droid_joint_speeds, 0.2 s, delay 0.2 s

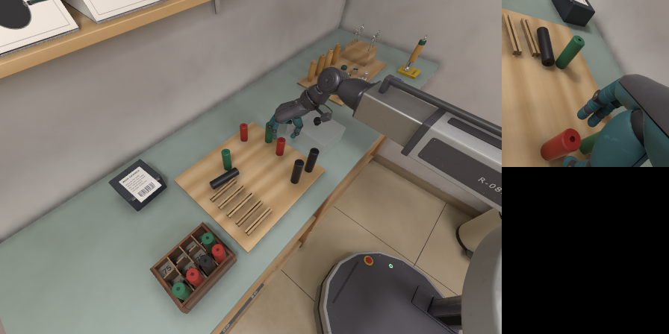R joints 8 89 123 29 -64 -53, 726 -4 962, 0 0 -100, 79 61 0, 47, tips 15 17 122, 24 78 123, 6 79 123, -8 31 79, -18 32 71. Torso joints 676. Base. Camera 438 480 1538, 39 -43 -81, -74 -67 0

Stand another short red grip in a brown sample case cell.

[0.00, -0.07, 0.004, 0.02, 0.06, -0.04, 0.75, 0.000, 0.031, 0.000, 0.000, -0.036, 0.000, 0.000, -0.036, 0.000, 0.000, 0.000, 0.000, 0.000, 0.000, 0.000, 0.000, 0.000, 0.000, 0.00]
